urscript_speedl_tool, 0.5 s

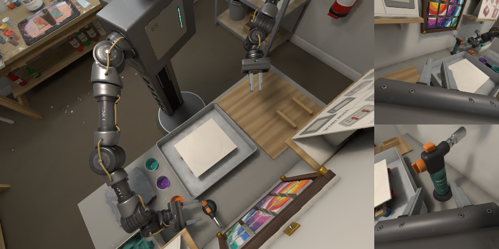R -69 819 -75, 88 44 19, 22 0 -98, 58. L 201 626 398, -4 27 -96, -100 4 6, 20. Base. Camera 915, -13 92 37, 99 14 0

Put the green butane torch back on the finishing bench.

speedl(in_tool([0.063, -0.081, -0.115, 0.00, 0.00, 0.00]), a=5) # right
rq_move(121) # right
speedl(in_tool([0.000, 0.000, 0.000, 0.00, 0.00, 0.00]), a=5) # left
rq_move(209) # left
set_base([0.000, 0.000, 0.000])
